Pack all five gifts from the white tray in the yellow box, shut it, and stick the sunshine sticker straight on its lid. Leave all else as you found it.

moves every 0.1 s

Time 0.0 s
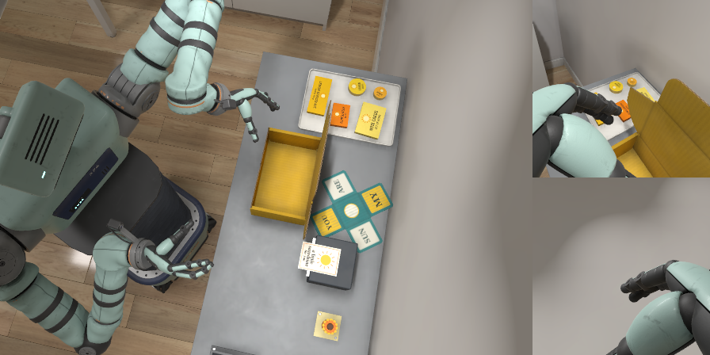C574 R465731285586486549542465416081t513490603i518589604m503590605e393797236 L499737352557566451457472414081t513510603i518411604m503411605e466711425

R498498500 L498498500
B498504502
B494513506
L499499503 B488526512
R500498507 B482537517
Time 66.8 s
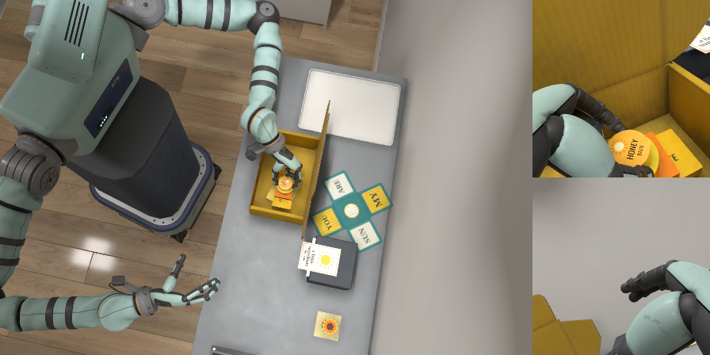C574 R462761274561512578578473444081t513490603i518589604m503590605e344761256 L513804335489584447402500521022t513485604i513439605m506463556e496766438

L500498502
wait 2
Lt500496500i500503500
Lt500499500i500501500
Lt500501500i500499500
Lt500502500i500499500
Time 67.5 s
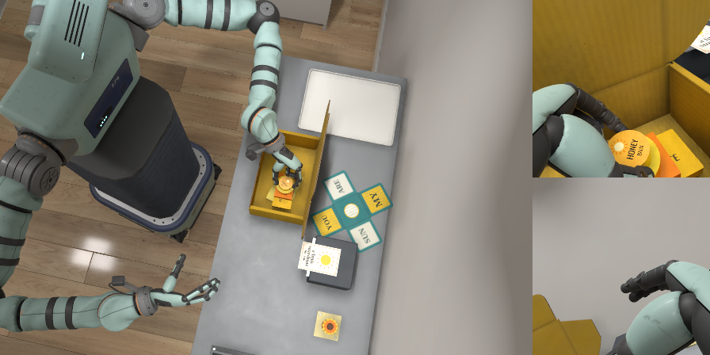C574 R462761274561512578578473444081t513490603i518589604m503590605e344761256 L513804335489584447402500521023t513486605i513438605m506463556e496766439

Lt500502500i500498500
Lt500503500i500498500
Lt500505500i500494500m500500501
Li500493500m500501503
Lm500501504
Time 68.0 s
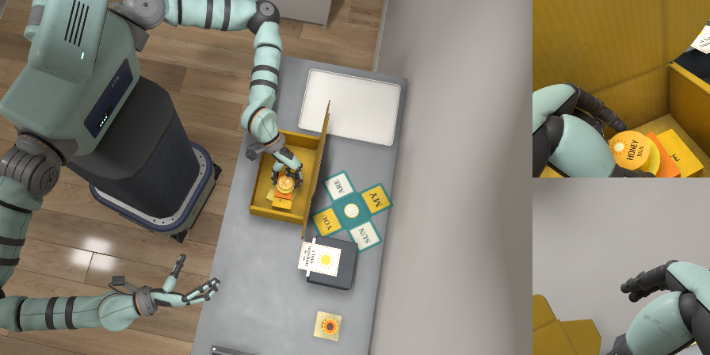C574 R462761274561512578578473444081t513490603i518589604m503590605e344761256 L513804335489584447402500521031t513491605i513431605m506463558e496766439

Lm500500504
Lm500500503
hold
L499497502
L499489503500500499500
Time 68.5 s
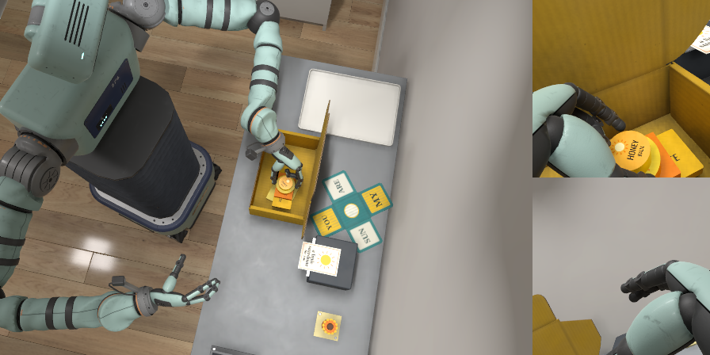C574 R462761274561512578578473444081t513490603i518589604m503590605e344761256 L513804336489584447402500521033t513492605i513430605m505464562e496766439

L498480506500500497500e503487503
L495470510501500493500
L492462513502499490500
L489458516502499487500
L487458517503499486500
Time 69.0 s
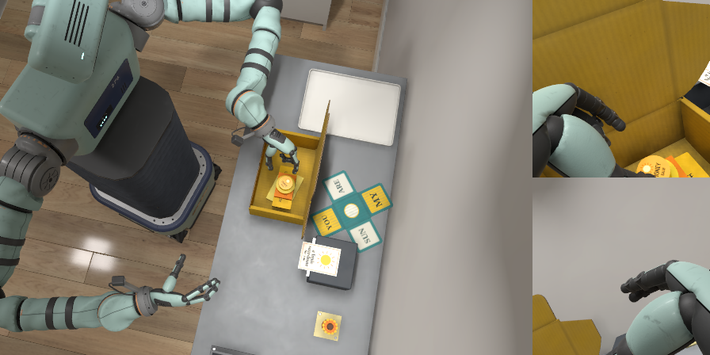C574 R462761274561512578578473444081t513490603i518589604m503590605e344761256 L509785342505586449403517520033t513492605i513430605m505464562e498757442

L488458517503499486500
L489460516502500487500e501476505
L490466514502500490500
L492473511501499493500
L496484506
